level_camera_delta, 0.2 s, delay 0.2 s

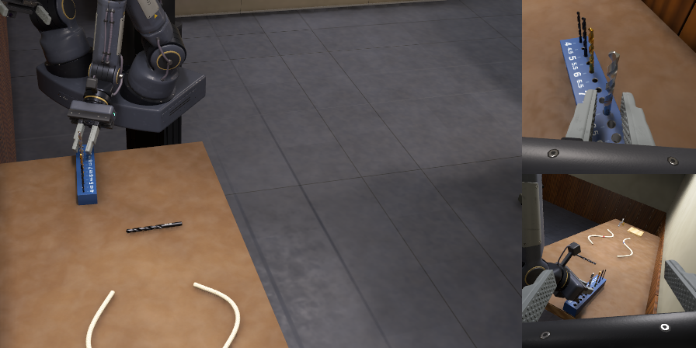R -554 848 1798, 58 7 -81, -73 -40 -56, 110. L -382 1092 1562, -14 51 -85, -99 0 16, 24. Camera 1158, 4 59 81, 100 -7 0

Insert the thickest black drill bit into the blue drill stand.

R500500500 L511489522511503482500
